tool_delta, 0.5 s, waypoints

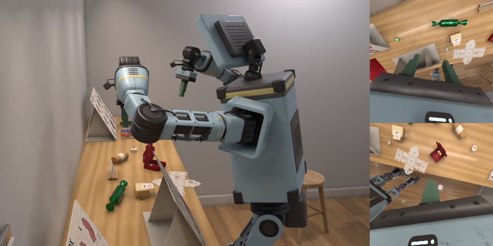R -4 397 1896, -21 97 -14, -57 0 82, 0. L -194 401 1380, 0 100 0, 35 0 94, 58. Base. Camera 789, 1 28 96, 100 -3 0

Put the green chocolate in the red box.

R500500500 L498490512500499500500 B500500500
